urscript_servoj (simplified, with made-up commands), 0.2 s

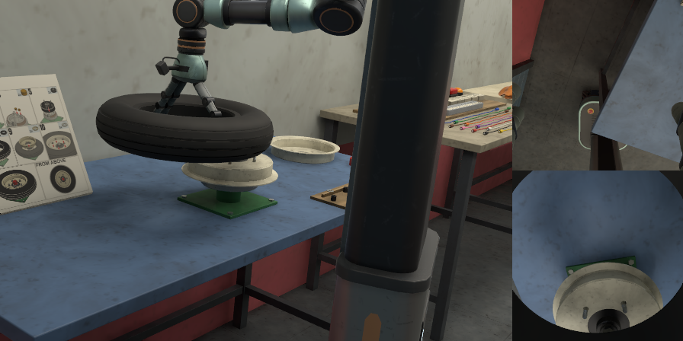R joints -4 45 89 46 -85 26, 402 -491 218, 0 1 -100, 89 -45 0, 126, tips 0 -94 128, 12 92 138, -12 93 137. L joints 49 -15 46 -10 -96 100, 640 89 314, 0 0 -100, 0 -100 0, 126, tips 0 75 145, 12 -74 147, -12 -74 147. Torso joints 939. Base. Camera -177 851 528, 28 -92 -27, -94 -31 9
right: servoj([-0.0723, 0.7938, 1.5613, 0.8011, -1.4867, 0.4624])
right: rq_move(0)
right: set_thumb([0.000, -0.094, 0.128])
right: set_index([0.012, 0.092, 0.138])
right: set_middle([-0.012, 0.093, 0.137])
left: servoj([0.8593, -0.2603, 0.7985, -0.1694, -1.6727, 1.7534])
left: rq_move(0)
left: set_thumb([0.000, 0.075, 0.145])
left: set_index([0.012, -0.074, 0.147])
left: set_middle([-0.012, -0.074, 0.147])
set_torso([0.939])
set_base([0.000, 0.000, 0.0000])

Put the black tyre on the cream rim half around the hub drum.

right: servoj([-0.1463, 0.9427, 1.5073, 0.9474, -1.3876, 0.4967])
right: set_thumb([0.000, -0.125, 0.094])
right: set_index([0.012, 0.113, 0.113])
right: set_middle([-0.012, 0.113, 0.112])
left: servoj([0.8519, -0.2580, 0.8112, -0.1682, -1.6761, 1.7497])
